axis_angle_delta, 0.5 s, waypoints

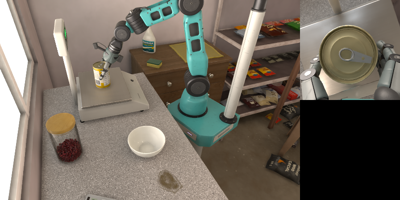R 373 -295 182, 38 -30 -88, -62 -78 0, 94, tips 0 -55 122, 19 53 124, 0 54 124, -19 53 123. Camera 814 589 732, -51 -61 -60, -77 64 0

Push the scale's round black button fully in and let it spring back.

position: -8.3 5.0 1.2; rotation: -0.03 -0.03 1.00 11.0; gripper: 9.4; thumb: 0.0 0.0 0.0; index: 0.0 0.0 0.0; ring: 0.0 0.0 0.0
